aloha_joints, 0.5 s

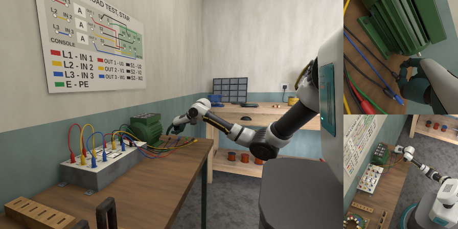R joints 31 30 94 21 -67 -18, 609 -439 35, 23 -33 -91, 96 24 16, 0, tips 32 78 94, 29 110 121, 5 41 64, -10 38 58, -22 37 54. Torso joints 246. Base. Camera 176 367 306, 50 -85 -17, -86 -51 -2
[0.534, 0.519, 1.645, 0.368, -1.174, -0.311, 0.00, 0.032, 0.078, 0.094, 0.029, 0.110, 0.121, 0.005, 0.041, 0.064, -0.010, 0.038, 0.058, -0.022, 0.037, 0.054, 0.246, 0.000, 0.000, 0.000]

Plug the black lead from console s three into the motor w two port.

[0.598, 0.605, 1.638, 0.649, -1.248, -0.705, 0.00, 0.032, 0.078, 0.094, 0.029, 0.110, 0.121, 0.005, 0.040, 0.064, -0.010, 0.038, 0.058, -0.022, 0.037, 0.055, 0.246, 0.000, 0.000, 0.000]
